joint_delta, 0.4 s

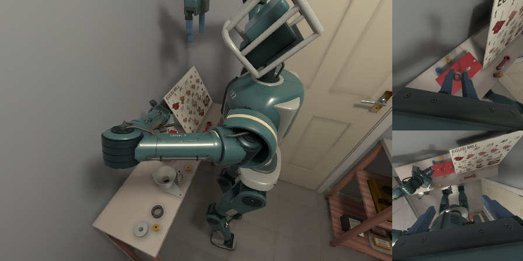R joints 160 26 -115 86 -31 107 -126, 328 -128 618, 0 0 -100, 0 -100 0, 110. L joints 107 36 -121 120 67 -36 -137, 443 42 226, 34 -45 -83, -79 -61 0, 20. Torso joints 460. Base. Camera 44 593 839, 26 -67 -69, -93 -37 0

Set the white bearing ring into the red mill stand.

L485433513460539526443494 B500500500
